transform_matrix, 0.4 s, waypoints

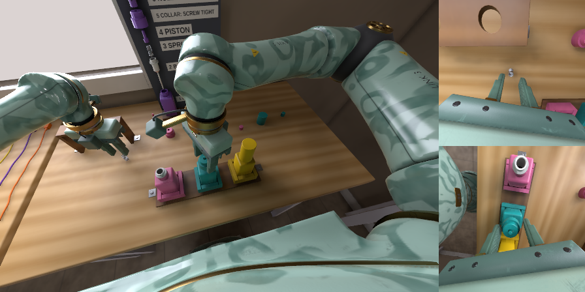R 341 -28 128, -5 11 -99, 93 36 -1, 47. L 480 225 57, 1 -1 -100, -24 -97 0, 31. Base. Camera 160 -18 444, 55 -14 -82, -25 -97 0
right matrix: -0.361 0.931 -0.047 0.341 0.925 0.364 0.105 -0.028 0.115 -0.005 -0.993 0.128; gripper: 0.047
left matrix: 0.971 -0.240 0.006 0.480 -0.240 -0.971 -0.005 0.225 0.007 0.004 -1.000 0.057; gripper: 0.031
base: 0.000 0.000 0.000

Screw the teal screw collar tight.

right matrix: -0.768 0.635 -0.077 0.342 0.633 0.772 0.057 -0.028 0.096 -0.005 -0.995 0.128
left matrix: 0.971 -0.240 0.006 0.480 -0.240 -0.971 -0.006 0.226 0.007 0.004 -1.000 0.057
